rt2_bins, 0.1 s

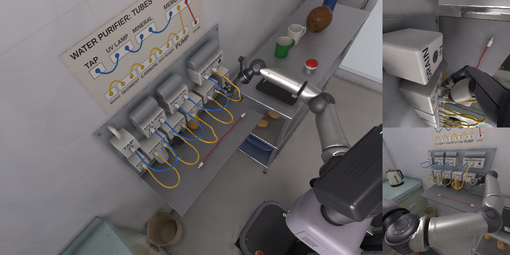R 646 -251 1001, 68 73 0, -10 9 -99, 0, tips 3 34 103, 14 50 105, 6 38 53, -8 36 47. Base. Camera 211 270 1786, 43 -31 -85, -75 -65 -15

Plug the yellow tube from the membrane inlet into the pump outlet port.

0 128 128 128 128 128 128 254 128 128 128 128 128 128 128 128 128 128 128 128 128 128 128
